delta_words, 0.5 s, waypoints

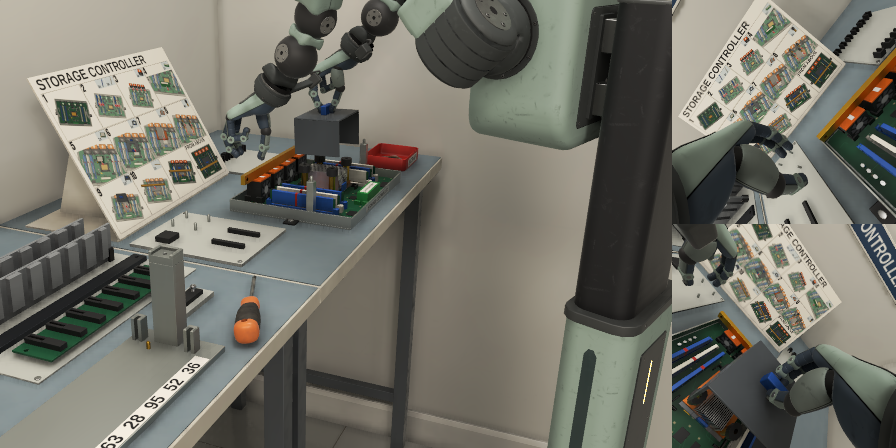R -11 308 1450, 0 100 0, -94 0 35, 7, tips 13 28 104, 20 48 106, 6 47 106, -8 35 47. L -145 357 1286, 1 100 1, 93 0 -36, 32, tips 13 -17 105, 20 -62 105, 5 -62 105, -8 -34 55. Base. Camera 481, 1 36 93, 100 -2 0

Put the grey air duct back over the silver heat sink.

R left 2 down 16 near 12 tipaway 0 close 7t502517494i498492497m499491496r500500500 L away 1 tipaway 0t500501500i500500500m500500500r500500500 B500500500
